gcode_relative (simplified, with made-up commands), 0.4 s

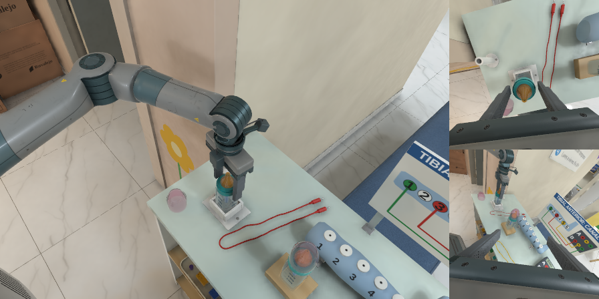R 400 -476 355, 69 43 -59, 68 -67 30, 128. L 610 -20 130, 1 0 -100, -18 -98 0, 74. Base. Camera 254 -329 878, 46 42 -79, 69 -72 2

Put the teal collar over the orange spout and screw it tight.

T2 G91 G1 X-0.6 Y0.3 Z0.1 A0.0 B0.0 C0.1 S52.6
